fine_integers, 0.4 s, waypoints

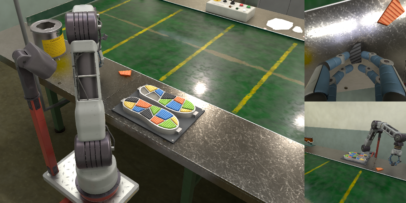R 718 401 61, 0 0 -100, -18 -98 0, 25, tips 18 -20 146, 18 21 146, -18 14 145, -18 -13 144. Camera -170 -614 879, 63 46 -62, 60 -80 2
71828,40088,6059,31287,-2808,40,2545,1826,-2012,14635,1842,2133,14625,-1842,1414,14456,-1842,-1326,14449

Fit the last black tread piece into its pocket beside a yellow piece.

71707,27844,7308,31077,4433,-83,1095,1826,-1521,14488,1842,1285,14437,-1842,1367,14442,-1842,-1345,14436
